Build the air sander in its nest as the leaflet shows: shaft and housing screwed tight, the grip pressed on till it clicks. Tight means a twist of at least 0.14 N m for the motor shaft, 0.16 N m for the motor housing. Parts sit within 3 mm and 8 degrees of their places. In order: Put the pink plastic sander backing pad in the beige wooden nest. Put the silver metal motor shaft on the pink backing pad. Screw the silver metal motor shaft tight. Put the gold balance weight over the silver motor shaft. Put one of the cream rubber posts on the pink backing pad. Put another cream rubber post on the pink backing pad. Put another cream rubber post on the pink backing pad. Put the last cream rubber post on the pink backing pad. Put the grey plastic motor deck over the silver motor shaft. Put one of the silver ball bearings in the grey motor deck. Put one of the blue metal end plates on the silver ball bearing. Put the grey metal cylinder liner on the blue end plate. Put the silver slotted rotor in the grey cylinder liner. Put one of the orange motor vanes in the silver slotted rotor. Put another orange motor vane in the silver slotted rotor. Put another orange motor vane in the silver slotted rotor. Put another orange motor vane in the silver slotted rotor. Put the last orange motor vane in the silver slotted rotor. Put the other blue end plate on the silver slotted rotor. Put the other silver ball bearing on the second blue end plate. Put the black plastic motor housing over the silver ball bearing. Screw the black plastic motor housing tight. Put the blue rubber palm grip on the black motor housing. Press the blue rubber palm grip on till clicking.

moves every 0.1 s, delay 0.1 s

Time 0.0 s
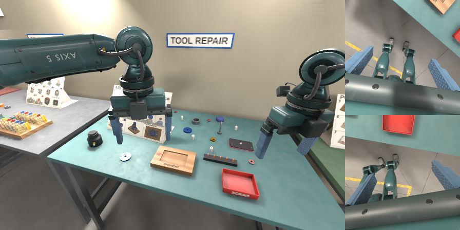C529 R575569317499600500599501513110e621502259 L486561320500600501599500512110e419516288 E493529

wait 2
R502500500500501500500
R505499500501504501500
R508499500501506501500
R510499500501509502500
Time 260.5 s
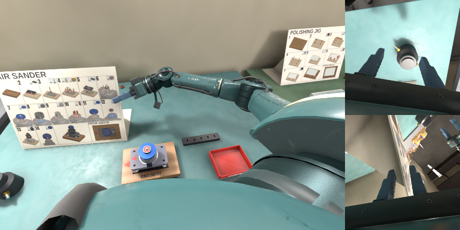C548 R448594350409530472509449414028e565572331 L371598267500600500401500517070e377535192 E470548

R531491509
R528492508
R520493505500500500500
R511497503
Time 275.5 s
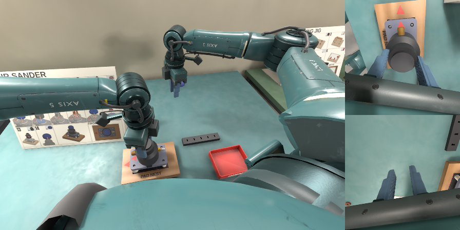C548 R505598364500600500541500409028e575541335 L484601303499600501522500597052e418531271 E470548

L500500500500558500500
L500500500500558500500
L500500500500558500500
L500500500500557501500
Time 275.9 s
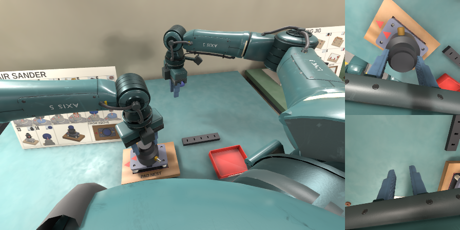C548 R505598364500600500541500409028e575541335 L484601303499600502587500549052e417532271 E470548

L500500500499557501500
L500500500499557501500
L500500500500558501500
L500500500500554501500
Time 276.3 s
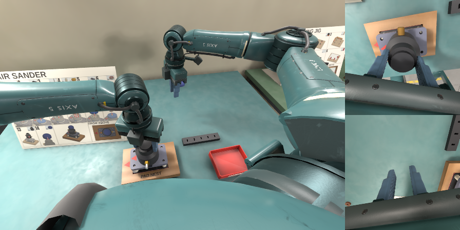C548 R505598364500600500541500409028e575541335 L484601303500600502595501470052e417534271 E470548

L500500500500535501500e503497501
hold
hold
hold
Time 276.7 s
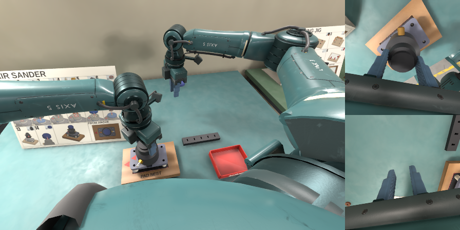C548 R505597364500600500541500409028e575541335 L484601303500600502575501434052e417533271 E470548

L500500500500500500510
L500500500500500500509
hold
hold
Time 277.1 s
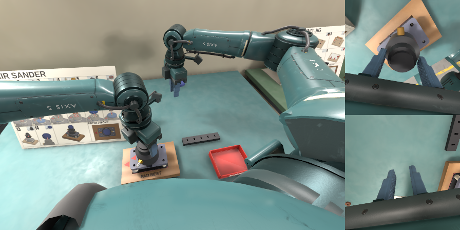C548 R505597364500600500541500409028e575541335 L484601303500600502575501434062e417533271 E470548

L500500500500497501500
L500499500500478500500
L500498500500456500500
L500499500500445500500
L500500500500443500500
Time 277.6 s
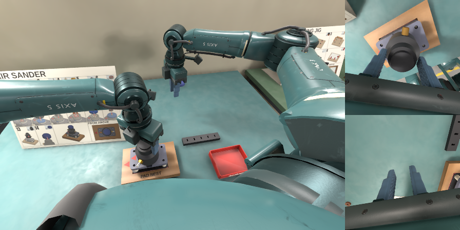C548 R505597364500600500541500409028e575541335 L484601303500600502592501460061e417533271 E470548

L500500500500442499500
L500500500500442499500
L500500500500443500500
L500500500501443500500
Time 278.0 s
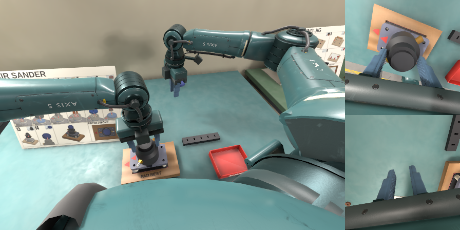C548 R505597365500600500541500409028e575541335 L484601303500600501592500540061e417532271 E470548

L500500500501442500500e501494500
L500500500501442499500
L500500500500442499500
L500500500500443500500
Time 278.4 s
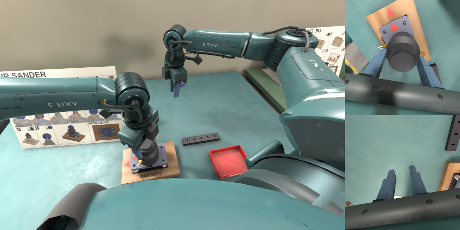C548 R505598365500600500541500409028e575541335 L484601303500600501534499594061e418531271 E470548

L500500501500443500500
L500500500501443500500
L500500500501442500500e500493499
L500500500501443500500
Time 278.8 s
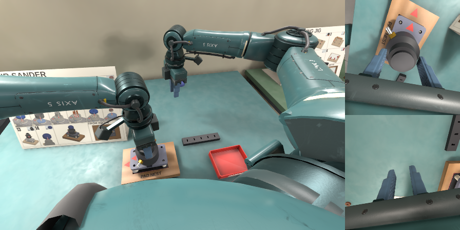C548 R505598364500600500541500409028e575541335 L484601303499600501454499589061e418530271 E470548

L500500500500443499500
L500500500500443499500
L500500500500442500500
L500500500500443500500
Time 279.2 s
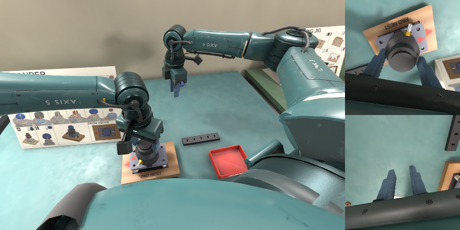C548 R505598364500600500541500409028e575541335 L484601303500600501404500527061e418528271 E470548

L500499500501443500500e502490499
L499499500501442500500
L500500500500442500500
L500500500500442500500
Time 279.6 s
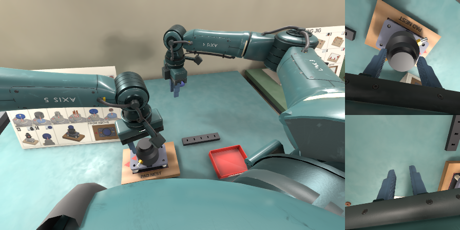C548 R505598365500600500541500409028e575541335 L484601303500600501415500448061e419524271 E470548

L500500500500443500500
L500500500501447500460
L500500500501465500460
L500500500500486500460
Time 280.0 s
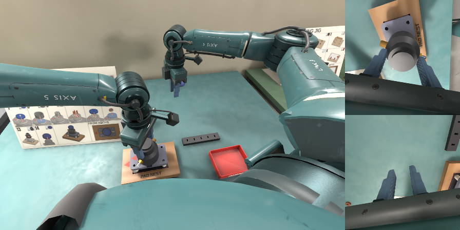C548 R505598365500600500541500409028e575541335 L484601303499600501479501402055e421522271 E470548

L500500500500498499490
L500500500500504500490
L500500500500523500490
L500500500499544500500
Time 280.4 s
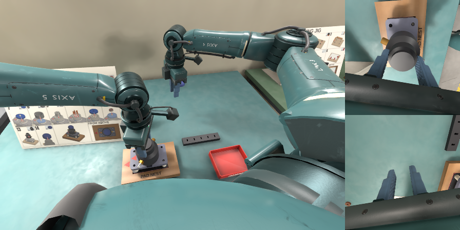C548 R505598365500600500541500409028e575541335 L484601303499600501489501401051e421521271 E470548

L501500500499555500500
L500500500499557500500
L500500499499558501500
L500500499499558501500
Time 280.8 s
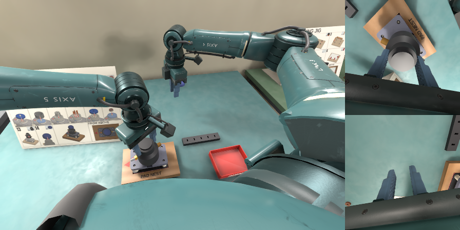C548 R505598364500600500541500409028e575541335 L484601303500600502427501431051e419524271 E470548

L500501499499558501500e501503501
L500501499499558501500
L500501499499558502500
L500501499499557502500
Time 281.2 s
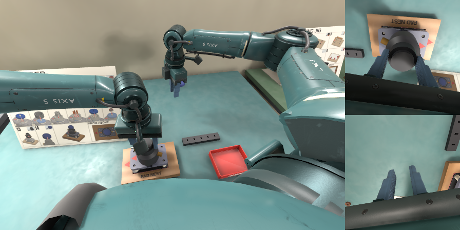C548 R505597364500600500541500409028e575541335 L484601303501600502400501508051e418526271 E470548

L499501500500558502500
L499501500500558502500
L499501500500558502500
L499501500500557501500
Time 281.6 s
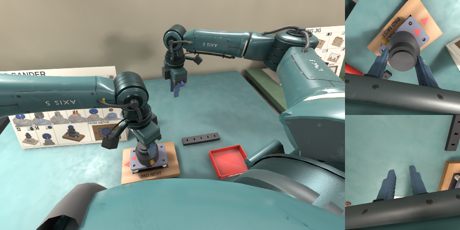C548 R505597365500600500541500409028e575541335 L484601303501600501438500579051e418529271 E470548

L499501500501558501500
L499501500501558501500
L499501501500558501500
L499501501500557500500e500500500
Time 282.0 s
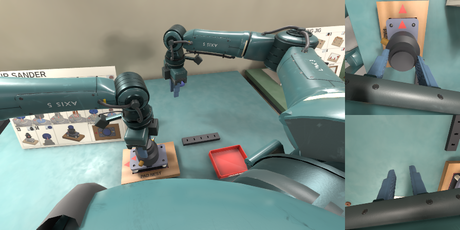C548 R505597365500600500541500409028e575541335 L484601303500600501516499599051e417531271 E470548

L499501501500557500500
L499501501501557500500
R500500500 L500501501500558500500
L500501501500558500500
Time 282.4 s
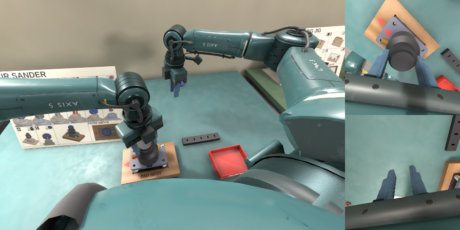C548 R505597365500600500541500409028e575541335 L484601303499600501583500556051e417532271 E470548

L500501501500558500500
L500501501500558500500
L500501501500558500500
L500501500500554500500
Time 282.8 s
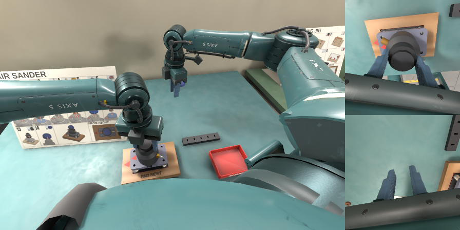C548 R505597364500600500541500409028e575541335 L484601303500600501597501476051e417533271 E470548

L500501500500535500500
hold
L501500501500502500500
hold
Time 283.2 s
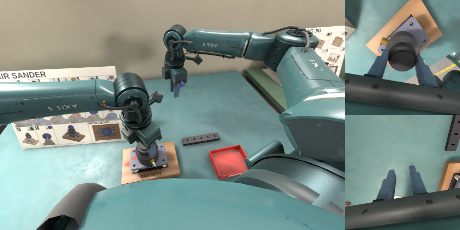C548 R505597364500600500541500409028e575541335 L484601303500600501573501431051e417534271 E470548

hold
hold
L501500500500500500510
hold
hold
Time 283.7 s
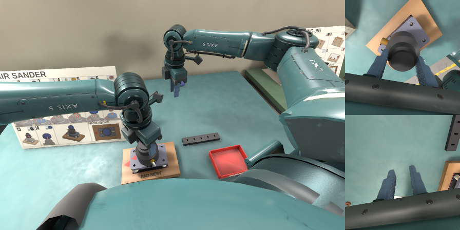C548 R505597364500600500541500409028e575541335 L484601303500600501573501431057e417534271 E470548

hold
L500500500500496500500
L500500500500477500500
L500500500500456500500e501495500
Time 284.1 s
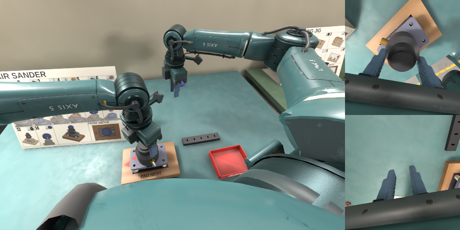C548 R505597364500600500541500409028e575541335 L484601303500600501574501433061e417534271 E470548

L500500500500445500500
L500500501501442500500
L500500500501442500500
L500500500500442500500
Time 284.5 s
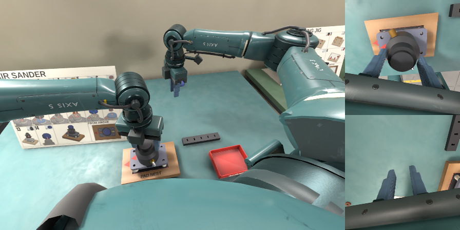C548 R505597364500600500541500409028e575541335 L484601303499600501600501496061e417532271 E470548

L500500500500442499500
L499500500501442499500
L499500500501442500500
L500500500500442500500
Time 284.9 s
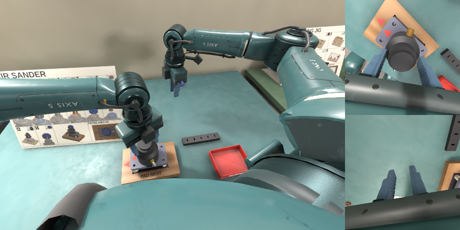C548 R505597364500600500541500409028e575541335 L484601303500600501570499572061e417532271 E470548

L501500500500442500500
L500500500501442500500e502492500
L500500500501442500500
L500500500501442499500
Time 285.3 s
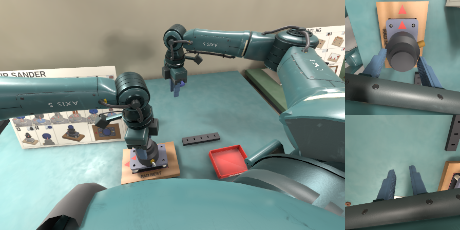C548 R505597364500600500541500409028e575541335 L484601303499600501495499600061e418530271 E470548

L500500500501443499500
L500500500500442500500
L500500500500442500500
L500500500500442500500
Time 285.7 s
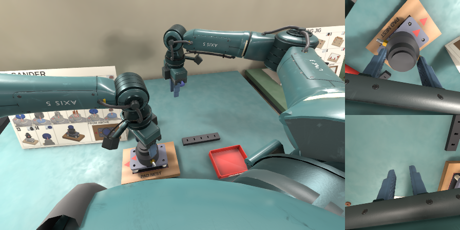C548 R505597364500600500541500409028e575541335 L484601303500600501423499564061e418528271 E470548

L500500500501442500500
L500500500501442500500
L500500500501442499500
L500500500500442499500e501492499
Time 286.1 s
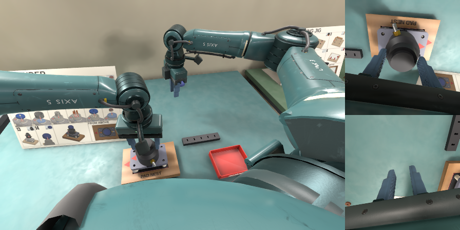C548 R505597364500600500541500409028e575541335 L484601303499600501401499486061e419527271 E470548

L499500500500442500500
L500500500500443500500
L500500500501442500500
L500500500501446500495
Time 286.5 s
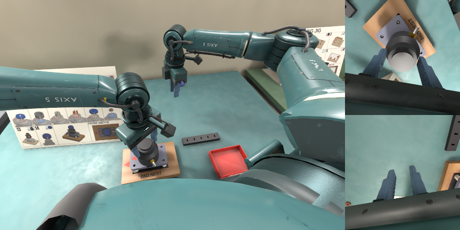C548 R505597364500600500541500409028e575541335 L484601303500600501443501418061e420524271 E470548

L500500500500465500500
L500500500500486500495
hold
L500500500500500500495
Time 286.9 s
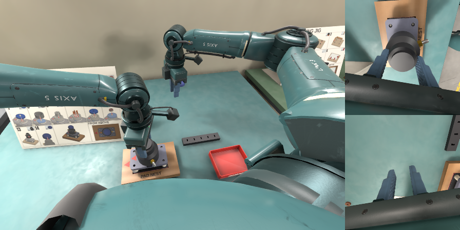C548 R505597364500600500541500409028e575541335 L484601303499600501492501400052e421522271 E470548

hold
L500500500500504500495
L500500500500524500500
L500500500499544500504
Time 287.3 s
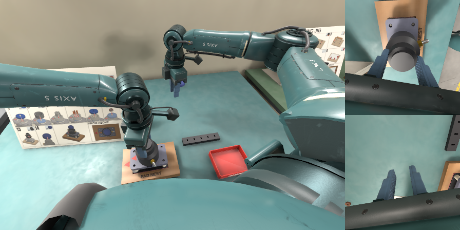C548 R505597364500600500541500409028e575541335 L484601303499600501490501400051e421522271 E470548

L500500500499555500500
L500500500499557500500
L500500500499558501500
L500500500499558501500
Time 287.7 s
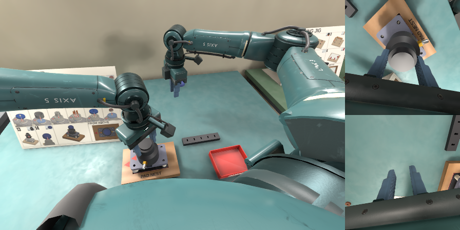C548 R505597364500600500541500409028e575541335 L484601303500600501428501431051e419525271 E470548

L500500499499558501500
L500500499500558501500e502501501
L500500500500558501500
L500500500500558501500
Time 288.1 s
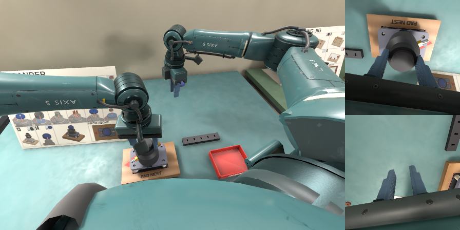C548 R505597364500600500541500409028e575541335 L484601303501600501400501506051e418527271 E470548

L500500500500558501500
L500500500500558501500
L500500500500557501500
L500500500501557501500
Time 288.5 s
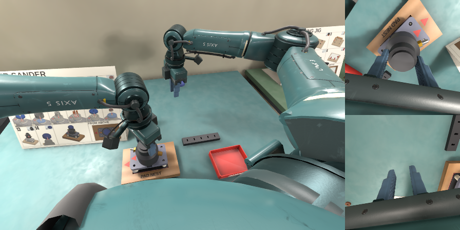C548 R505597364500600500541500409028e575541335 L484601303500600500437500578051e418529271 E470548

L500500500501558501500
L499500500500558500500
L499500500500558500500
L500500500500558500500
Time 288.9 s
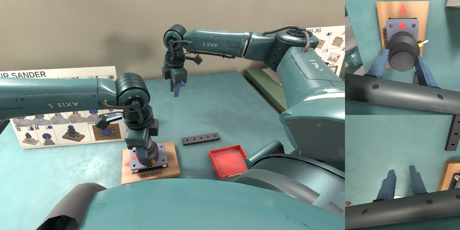C548 R505597364500600500541500409028e575541335 L484601303500600501515499599051e418531271 E470548

L500500500500557500500
L500500500500557500500e500500500
L500500500500558500500
L500500500500558500500
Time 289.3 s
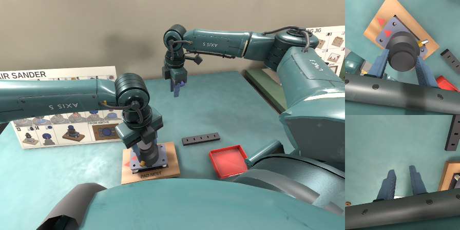C548 R505597364500600500541500409028e575541335 L484601303500600501583500556051e417533271 E470548

L500500500500558501500
L500500500499557501500
L500501500499558501500
L500501500500555501500
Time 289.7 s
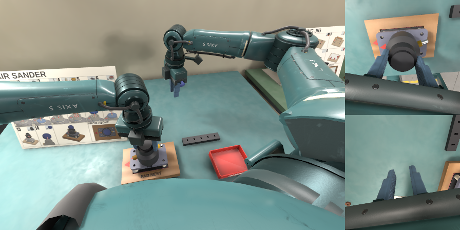C548 R505597364500600500541500409028e575541335 L484602303500600501598500478051e417534271 E470548

L500501500500536500500
L500502500500516500504
hold
hold
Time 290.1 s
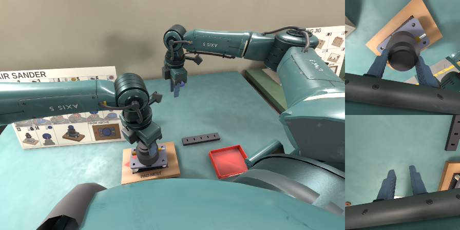C548 R505597364500600500541500409028e575541335 L484601303500600502574501433052e417534271 E470548

hold
hold
L500501499499501500511
hold
